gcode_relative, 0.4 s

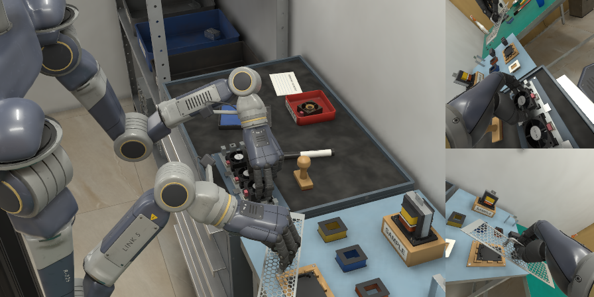R 468 -215 152, 33 -9 -94, 91 -23 34, 0, tips 15 48 121, 21 53 126, 5 48 123, -12 48 121, -28 50 110. L 477 91 45, -1 -2 -100, -17 99 -2, 45, tips 16 -16 124, 24 -76 125, 6 -76 125, -10 -43 57, -22 -41 51. Base. Camera 304 -918 928, 8 79 -60, 99 -14 -6

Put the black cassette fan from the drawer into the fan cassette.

T2 G91 G1 X0.3 Y0.0 Z-5.7 A-0.3 B0.3 C0.0 S30.2
T2 M100 (thumb) -0.1 2.3 1.7
